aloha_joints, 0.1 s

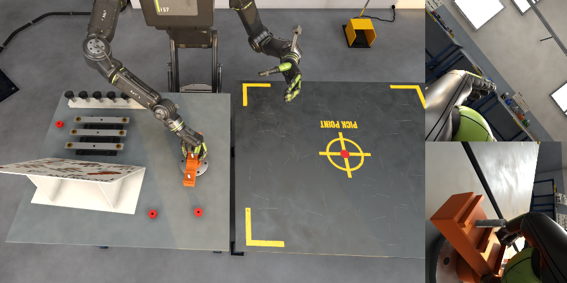R joints 79 8 -111 67 60 -19 -14, 598 82 60, 56 -3 -83, 6 100 0, 34, tips 15 20 124, 23 69 125, 6 69 125, -10 43 56, -22 41 51. L joints -7 23 35 120 89 -37 39, 457 356 341, 61 -78 13, -76 -62 -17, 96, tips 15 12 123, 21 -106 124, 4 -106 125, -13 -107 122, -28 -104 102. Torso joints 412. Base. Camera 989 200 965, -45 -4 -89, -5 100 -3
[-0.116, 0.404, 0.606, 2.098, 1.550, -0.654, 0.682, 1.00, 0.015, 0.012, 0.123, 0.021, -0.106, 0.124, 0.004, -0.106, 0.125, -0.013, -0.107, 0.122, -0.028, -0.104, 0.102, 1.382, 0.135, -1.934, 1.174, 1.051, -0.340, -0.243, 0.35, 0.015, 0.020, 0.124, 0.023, 0.069, 0.125, 0.006, 0.069, 0.125, -0.010, 0.043, 0.056, -0.022, 0.041, 0.051, 0.412, 0.000, 0.000, 0.000]

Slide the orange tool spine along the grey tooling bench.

[-0.117, 0.403, 0.607, 2.098, 1.553, -0.654, 0.680, 1.00, 0.015, 0.012, 0.123, 0.021, -0.106, 0.124, 0.004, -0.106, 0.125, -0.013, -0.107, 0.122, -0.028, -0.104, 0.102, 1.350, 0.244, -1.874, 1.355, 0.860, -0.414, -0.126, 0.20, 0.019, 0.057, 0.112, 0.021, 0.050, 0.120, 0.005, 0.051, 0.118, -0.010, 0.043, 0.056, -0.022, 0.041, 0.051, 0.412, 0.000, 0.000, 0.000]
